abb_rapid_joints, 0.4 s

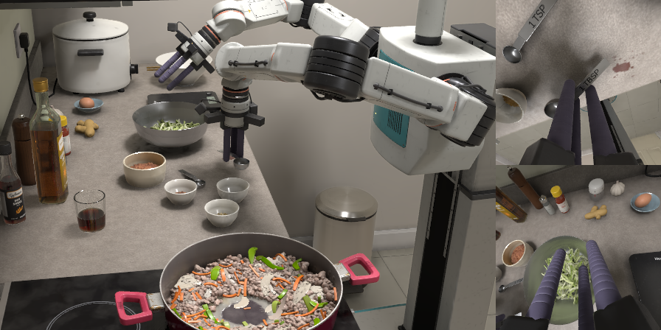R joints 129 80 62 125 48 66 -1, 645 -343 157, 76 8 -64, 40 -83 38, 40. L joints 116 15 70 102 87 85 39, 513 -70 40, 2 -3 -100, -28 -96 2, 22. Torso joints 690. Camera 881 1447 773, -23 -87 -44, -97 25 2
T_ROB_R: MoveAbsJ [128.5,80.3,62.0,124.7,48.3,66.3,-1.1], vmax, fine, tool0;
T_ROB_R: g_MoveTo 40.2;
T_ROB_L: MoveAbsJ [115.9,14.6,70.2,101.5,87.4,85.0,38.6], vmax, fine, tool0;
T_ROB_L: g_MoveTo 21.7;
Set_torso [689.8];

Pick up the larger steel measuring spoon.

T_ROB_R: MoveAbsJ [128.5,80.3,62.0,124.6,48.3,66.2,-1.0], vmax, fine, tool0;
T_ROB_L: MoveAbsJ [116.2,20.1,74.0,101.3,84.9,78.0,45.7], vmax, fine, tool0;
T_ROB_L: g_MoveTo 12.4;
